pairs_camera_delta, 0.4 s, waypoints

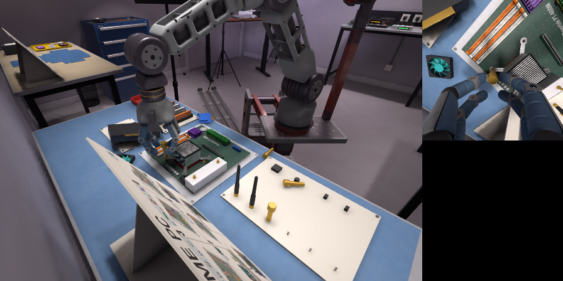R -139 17 595, 1 82 58, 100 -2 1, 20, tips 18 -18 147, 18 18 147, -18 18 146, -18 -17 146. Base. Camera 439, -1 -81 -59

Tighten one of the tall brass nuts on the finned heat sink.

position x=+7 y=-1 z=+1 rotation rx=+0.2 ry=-18.7 rz=-13.4 grip=+1 thumb thumb_x=+0 thumb_y=+1 thumb_z=+0 index index_x=+0 index_y=-1 index_z=+0 middle middle_x=+0 middle_y=+0 middle_z=+0 ring ring_x=+0 ring_y=+0 ring_z=+0 | base forward=+0 left=+0 turn_left=+0.0
